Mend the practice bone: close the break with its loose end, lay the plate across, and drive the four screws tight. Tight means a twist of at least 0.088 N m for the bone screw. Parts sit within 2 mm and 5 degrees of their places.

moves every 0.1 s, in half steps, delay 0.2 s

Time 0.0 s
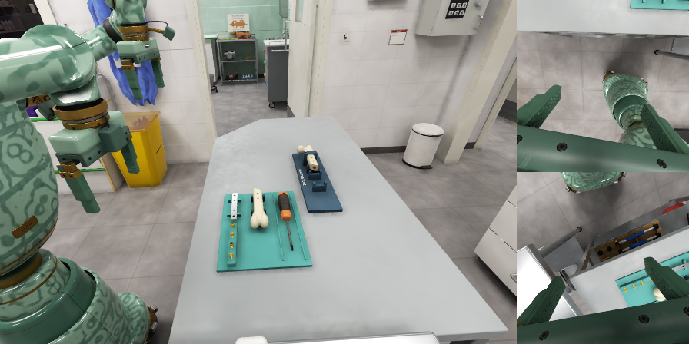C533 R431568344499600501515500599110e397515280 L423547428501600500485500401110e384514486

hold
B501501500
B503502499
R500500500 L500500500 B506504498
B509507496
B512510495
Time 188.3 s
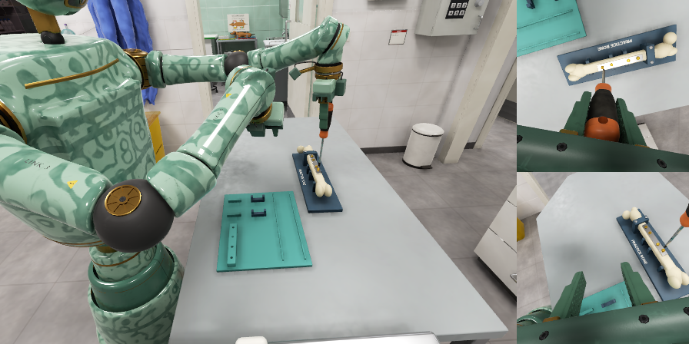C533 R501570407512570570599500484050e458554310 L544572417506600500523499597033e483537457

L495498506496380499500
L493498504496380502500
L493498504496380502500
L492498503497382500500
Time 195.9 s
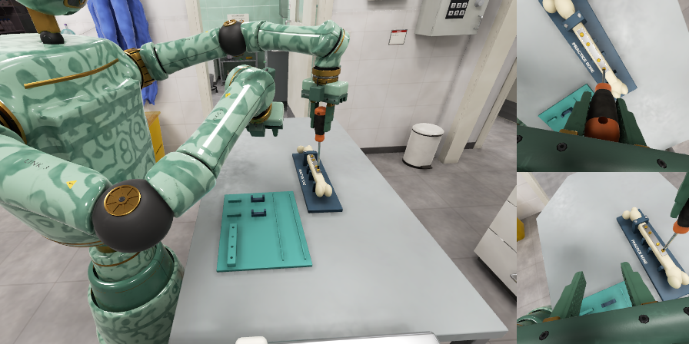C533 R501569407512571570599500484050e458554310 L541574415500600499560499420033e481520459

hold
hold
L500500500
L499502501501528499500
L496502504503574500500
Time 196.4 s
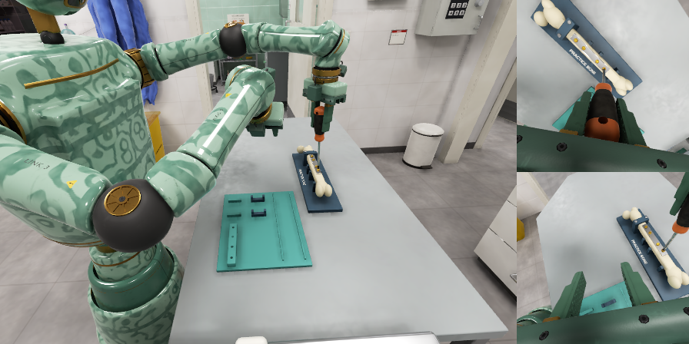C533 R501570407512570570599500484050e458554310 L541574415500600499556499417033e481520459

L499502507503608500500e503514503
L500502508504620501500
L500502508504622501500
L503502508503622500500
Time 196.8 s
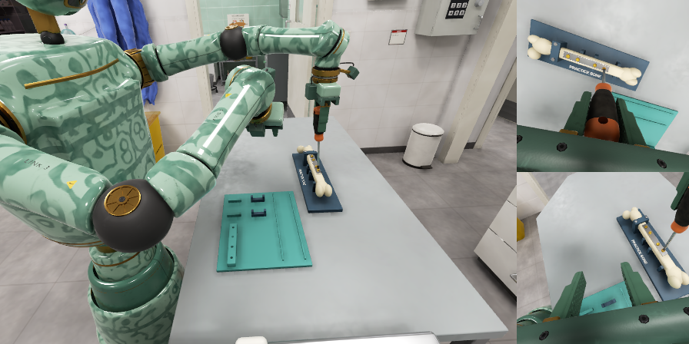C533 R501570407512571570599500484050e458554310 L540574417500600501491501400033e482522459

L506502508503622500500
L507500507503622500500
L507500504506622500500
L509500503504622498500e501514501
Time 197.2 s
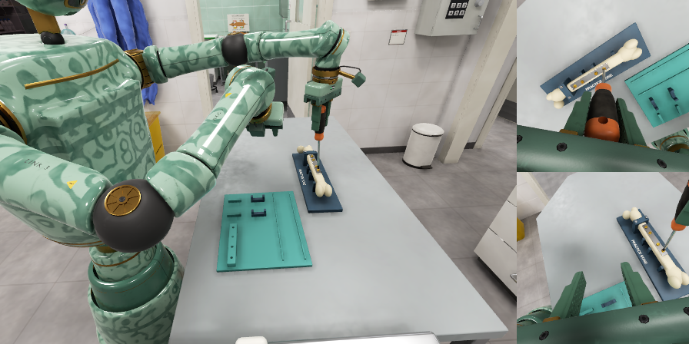C533 R501569407512571570599500484050e458554310 L541574418501600504416503445033e482527459

L509500503503622500500
L510500501503622500500
L510500498504622498500
L508500497504620498500
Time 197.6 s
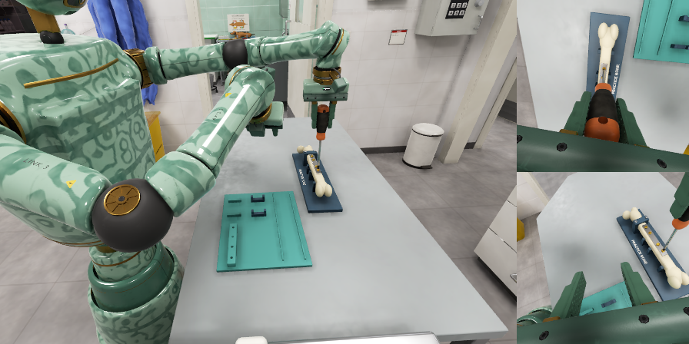C533 R501569407512571570599500484050e458554310 L543574418504600504405502532033e483531459

L507500496504620498500
L505500494504622498500
L504500493504620498500
L503498494504620498500
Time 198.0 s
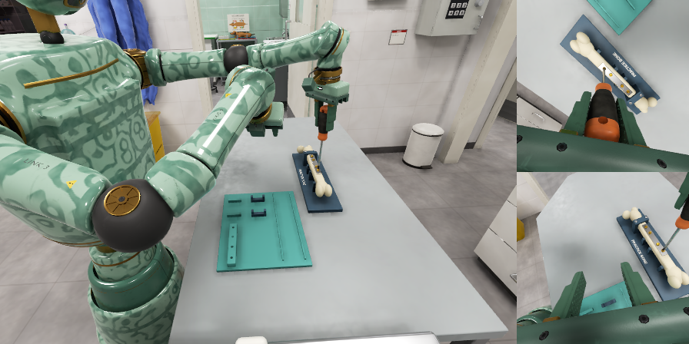C533 R501569407512571570599500484050e458554310 L544574417506600502466500594033e483535458

L500498494504620498500
L500500494504620498500e499512499
L498494496506592497500
L500486500503538497500
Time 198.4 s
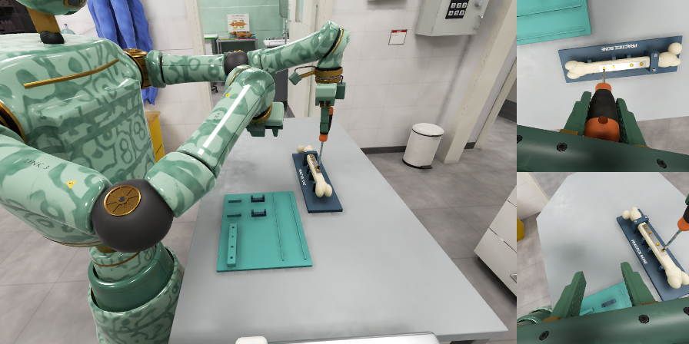C533 R501569407512570570599500484050e458554310 L544574415505600498551499586033e483539456

L502484504500476497500
L500490506497422497500
L500496506496392499500
L500498506496382499500
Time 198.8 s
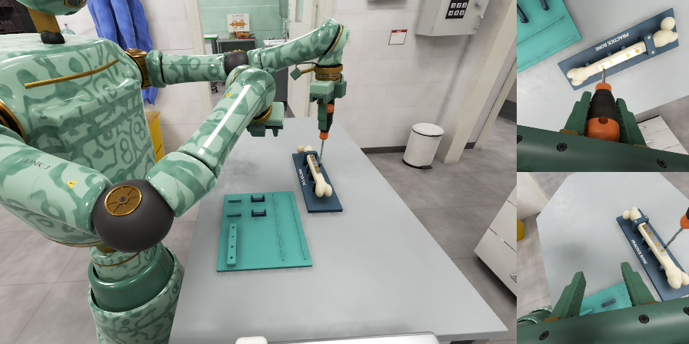C533 R501570407512571570599500484050e458554310 L544572416507600499543498590033e483537457

L499498507496380499500
L495498509496380499500
L493498507496380499500
L492498506496380499500
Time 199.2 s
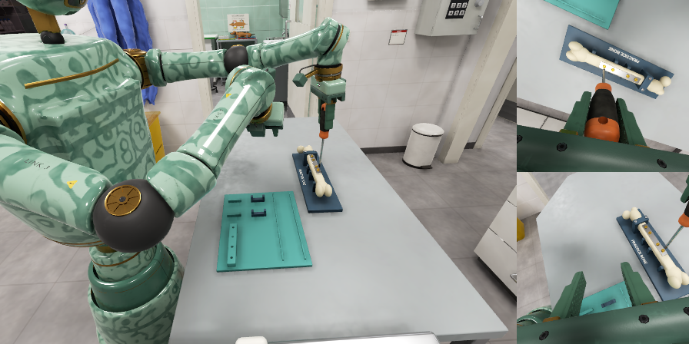C533 R501570407512570570599500484050e458554310 L544572417507600502458501591033e483534458

L493498504496382499500
L492500503497382500500
L490498502496380499500
L489498500496380499500
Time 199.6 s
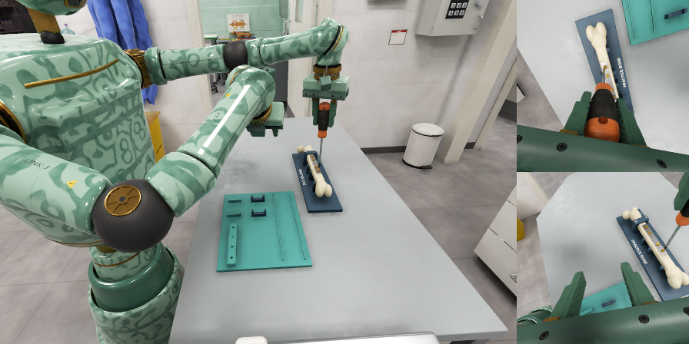C533 R501570407512571570599500484050e458554310 L543572419504600505403503525033e483530459

L489498498496380499500
L490500496496380499500
L493498493496382499500e496474499
L493498493494382500500
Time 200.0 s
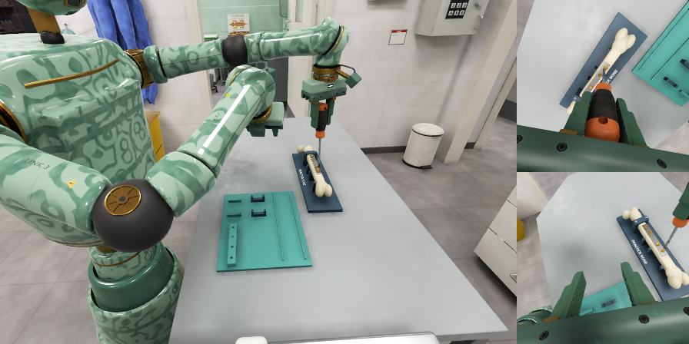C533 R501570407512571570599500484050e458554310 L541572418502600504420504440033e482526460

L494498492496382499500
L497498492496380499500
L500498492496382499500
L500498492496380499500
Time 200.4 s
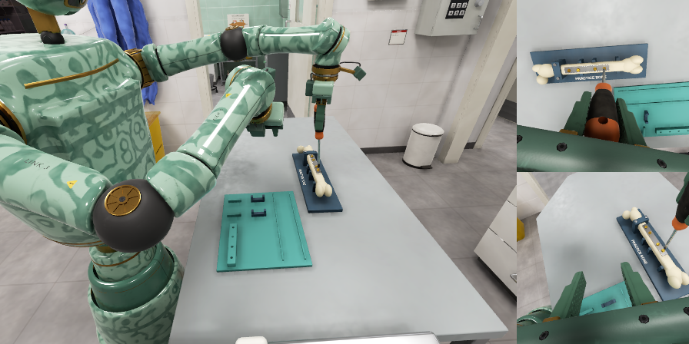C533 R501570407512571570599500484050e458554310 L540572417500600501494501400033e481521459

L501500493496380499500
L503500494496380499500
L503504497497408500500
L500508497500456500500
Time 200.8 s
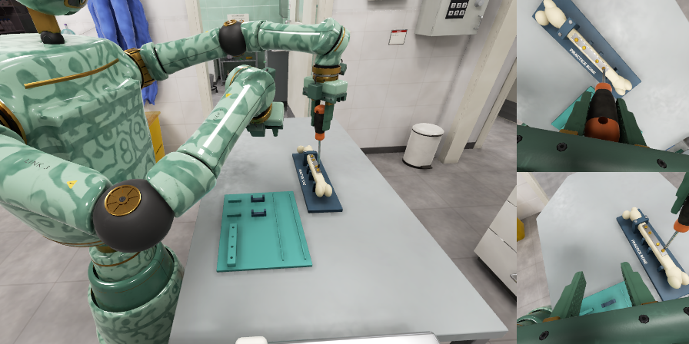C533 R501570407512571570599500484050e458554310 L541573415501600498574498432033e481518458

L497510500500516500500
L496504504503572500500
L496502504503580500500
L499502504501546501500
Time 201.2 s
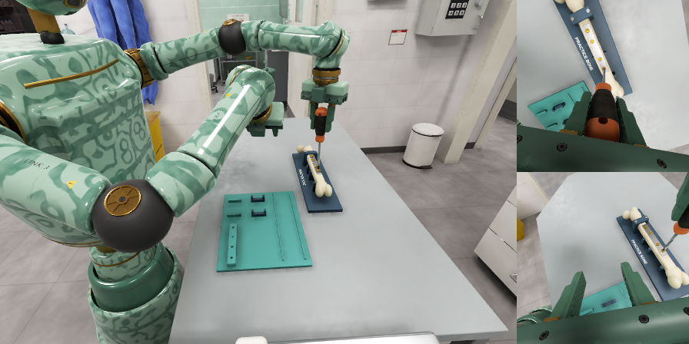C533 R501569407512570570599500484050e458554310 L541574415501600498571498430033e481519459

L500502503500514500500
hold
hold
L497502503503550500500
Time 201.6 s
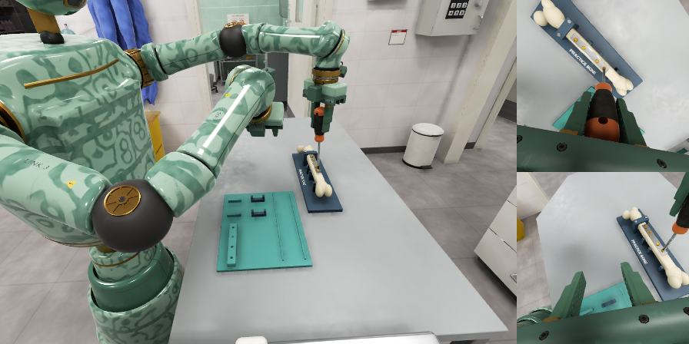C533 R501569407512570570599500484050e458554310 L541574415500600499556499417033e481520459

L497502506503600500500
L497502509504620501500
L500502508504622501500
L502502510504622501500
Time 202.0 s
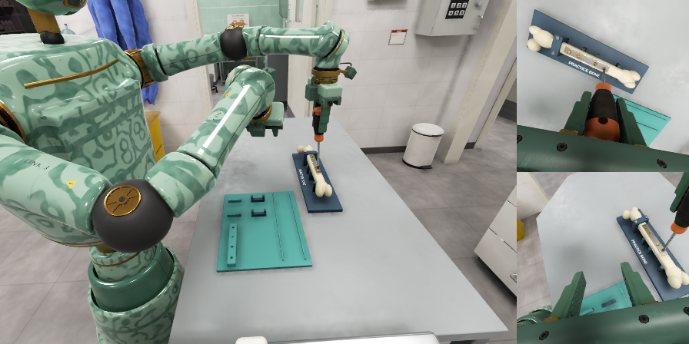C533 R501570407512571570599500484050e458554310 L540574416499600501502501400033e482523459

L505502510503622500500
L506500508503622500500
L507500507504622501500
L509500505506622500500
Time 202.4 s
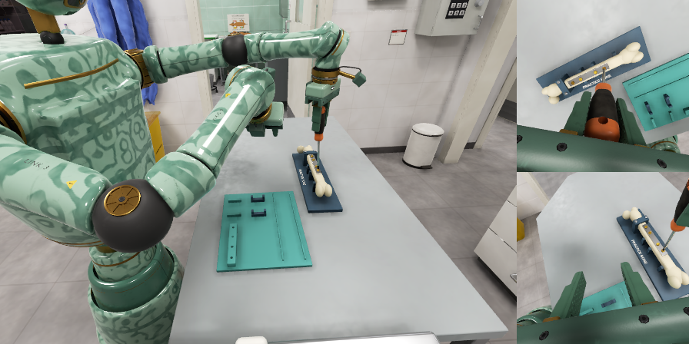C533 R501569407512571570599500484050e458554310 L541574418501600504423503436033e482528460

L509500503506622500500e500516500
L510500501504622498500e503514500
L508500500504622498500
L508500497506620500500
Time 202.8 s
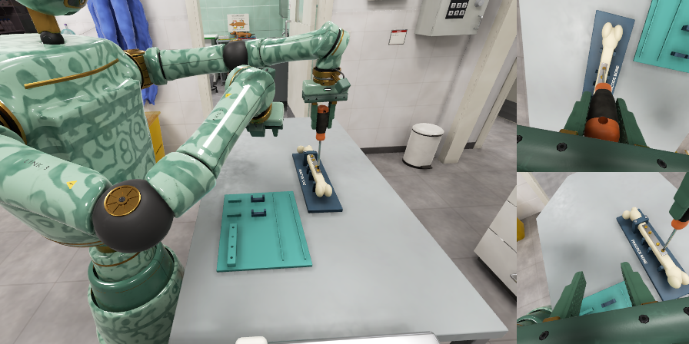C533 R501570407512571570599500484050e458554310 L543574418504600505402502521033e483532459

L510500495506620500500
L507500496504620498500
L505500494504622498500
L503498494504620498500
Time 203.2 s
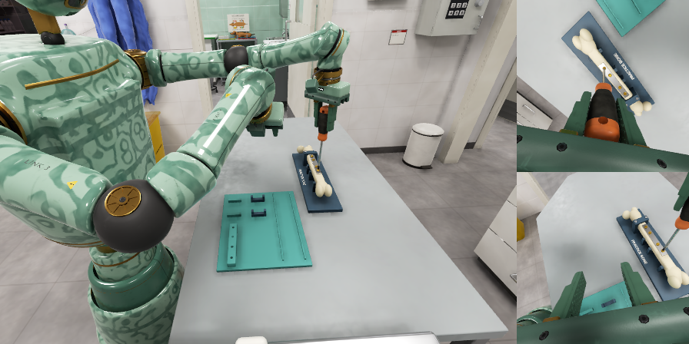C533 R501569407512570570599500484050e458554310 L544574417506600503455500589033e483536458

L501498493504620498500
L498500493504620498500
L498498493506612497500
L500490497504566498500
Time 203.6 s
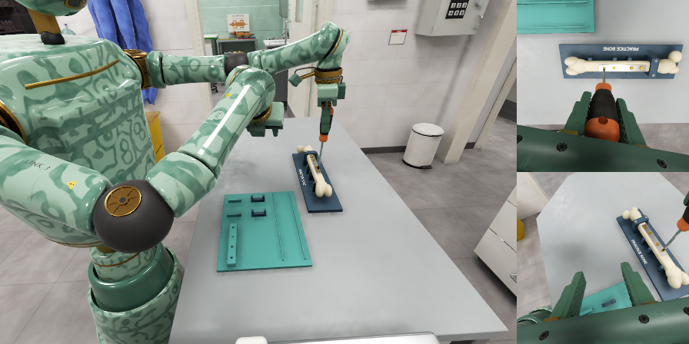C533 R501569407512570570599500484050e458554310 L544575415506600499541499591033e483540456

L501484501503510497500
L503486506498448496500
L500494506497402497500
L500498508496382499500
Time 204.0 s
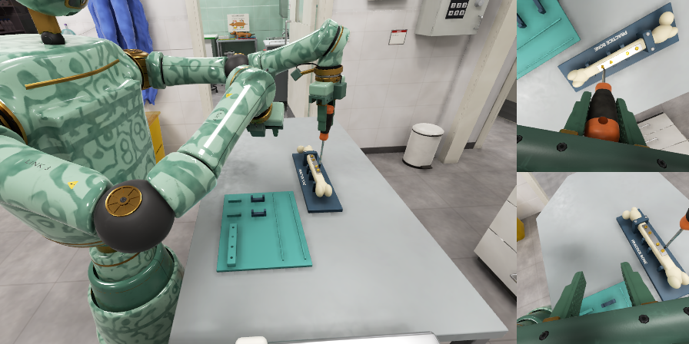C533 R501570407512570570599500484050e458554310 L544573415507600499552497585033e483539456

L499498507496380499500
L497498509496382499500
L495498509496382499500
L492498506496382499500e497474509
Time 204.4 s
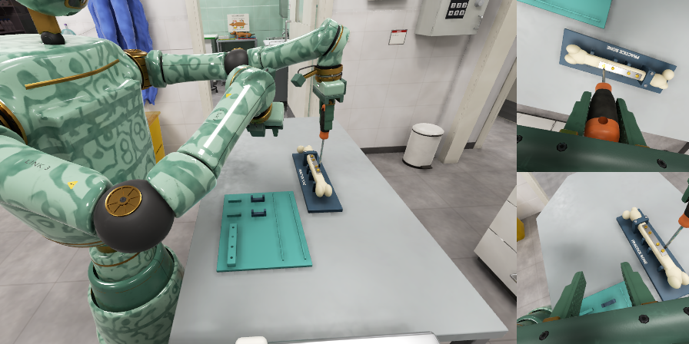C533 R501570407512571570599500484050e458554310 L545573417507600503468500595033e483536457

L492498506496380499500
L490498505496380499500
L489498503496380499500
L489498500496380499500
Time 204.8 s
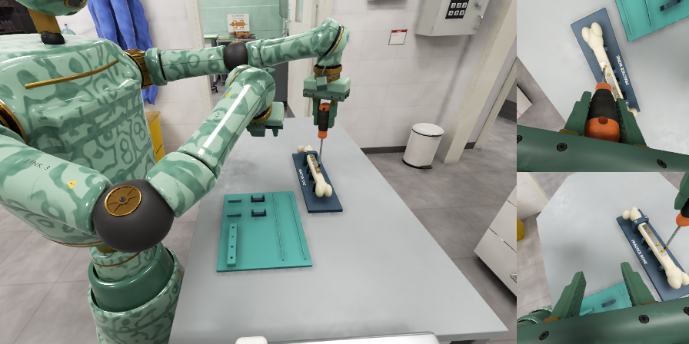C533 R501570407512570570599500484050e458554310 L543573418505600505407503536033e483531459

L490500499496380499500
L490498496496380499500
L491498495496382499500
L493498493496380499500
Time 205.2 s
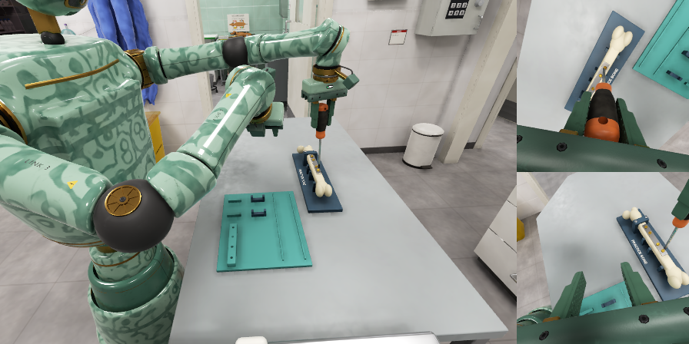C533 R501570407512570570599500484050e458554310 L541573418502600505413504450033e482527459

L493498493496382499500
L494498492496380499500
L497498492497382500500
L500498492497382500500
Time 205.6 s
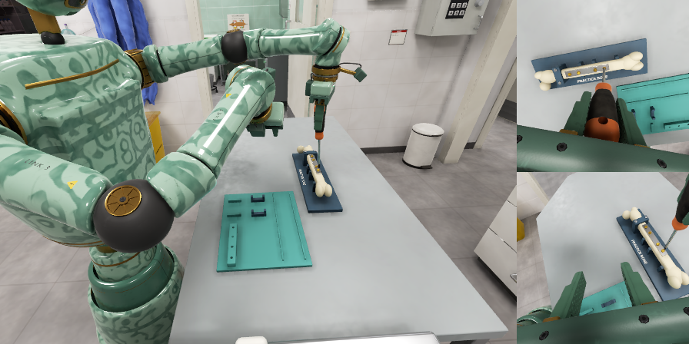C533 R501570407512570570599500484050e458554310 L540573417500600502484502401033e482523460

L501498490497380497500e494474497
L503500491497380497500
L503502494496390499500
L503506497497432500500
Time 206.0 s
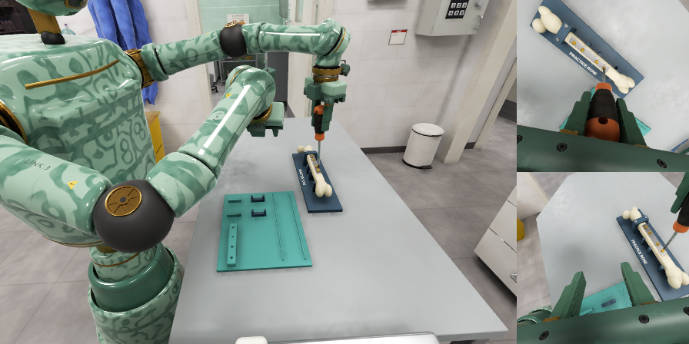C533 R501570407512571570599500484050e458554310 L541573415501600499566499425033e481519458

L500510500499484499500
L497508503501546499500
L495502506503584500500
L497502506501566501500
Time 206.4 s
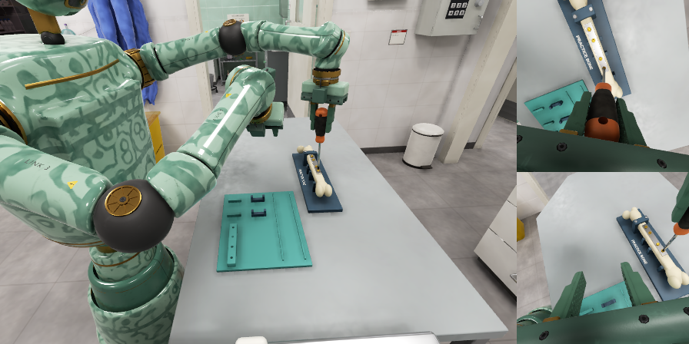C533 R501569407512570570599500484050e458554310 L541574415501600498577498436033e481519459

hold
hold
L499502499501502499500
hold
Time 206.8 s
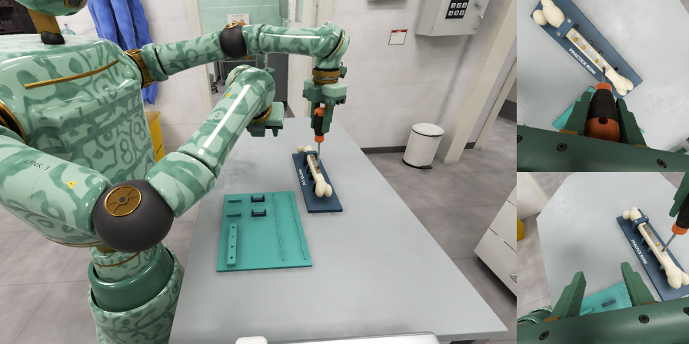C533 R501569407512570570599500484050e458554310 L541574415500600498556499417033e481521459

L500502500
L499502501500508500500
L497502503503550500500
L497502506503596500500
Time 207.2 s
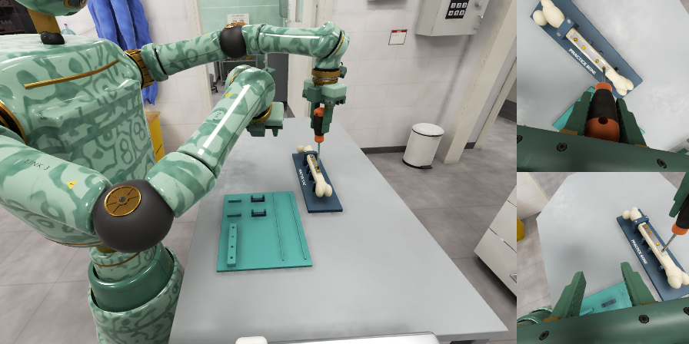C533 R501570407512570570599500484050e458554310 L540574415500600499554499416033e481521459

L497502509504618501500e503512500
L499502510504622501500
L502502510504622501500
L505502510504622501500
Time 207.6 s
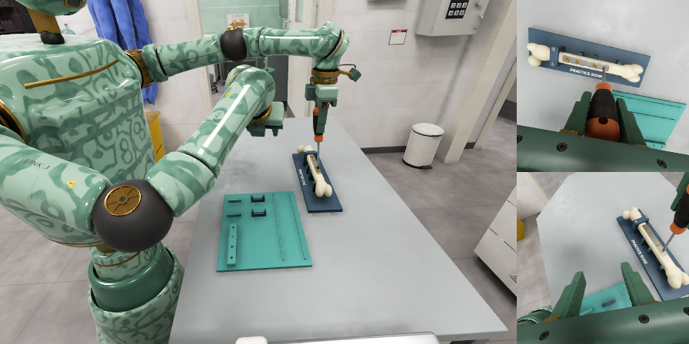C533 R501569407512570570599500484050e458554310 L540574417500600502479502402033e482523459

L506502508504622501500
L507500507504620501500
L509500505504622501500
L510500504504622501500
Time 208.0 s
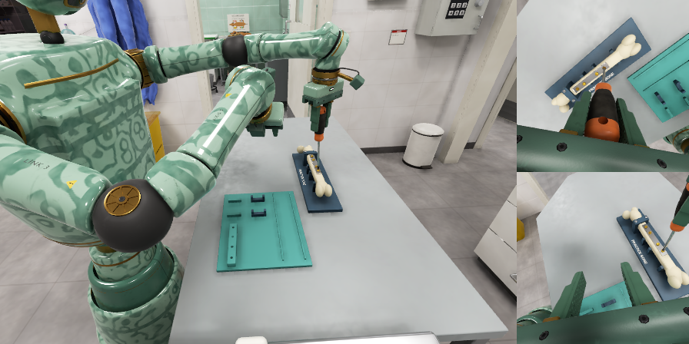C533 R501570407512571570599500484050e458554310 L541575418501600505411503455033e482528459

L510500501506620500500
L510500498504620498500
L508500497504620498500
L508500497506622500500e500514500
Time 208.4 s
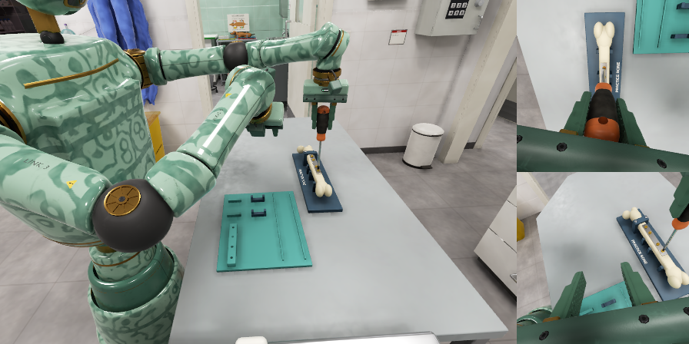C533 R501569407512570570599500484050e458554310 L543575418504600505409502542033e483533459

L508500494506620500500
L505500494506620500500
L504500493504620498500
L501500493504622498500
